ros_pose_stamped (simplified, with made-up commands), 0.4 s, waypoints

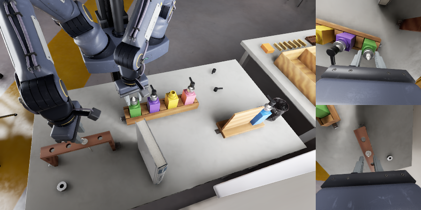R 522 -321 168, 0 0 -100, 92 -39 0, 28. L 435 -101 130, 0 0 -100, 5 -100 0, 38. Base. Camera 826 -215 693, -48 28 -83, 44 90 5
right_pose: {position: {x: 0.5222, y: -0.3214, z: 0.1677}, orientation: {x: 0.834, y: 0.551, z: 0.001, w: 0.000}}
right_gripper: {position: 0.0279}
left_pose: {position: {x: 0.4347, y: -0.1010, z: 0.1302}, orientation: {x: -1.000, y: -0.024, z: 0.002, w: 0.000}}
left_gripper: {position: 0.0382}
base: {forward: 0.0000, left: 0.0000, turn_left: 0.000}

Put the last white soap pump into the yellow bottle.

right_pose: {position: {x: 0.5221, y: -0.3213, z: 0.1677}, orientation: {x: 0.834, y: 0.551, z: 0.001, w: 0.001}}
left_pose: {position: {x: 0.4346, y: -0.1012, z: 0.1300}, orientation: {x: -0.875, y: -0.483, z: 0.001, w: 0.000}}
base: {forward: 0.0000, left: 0.0001, turn_left: 0.000}
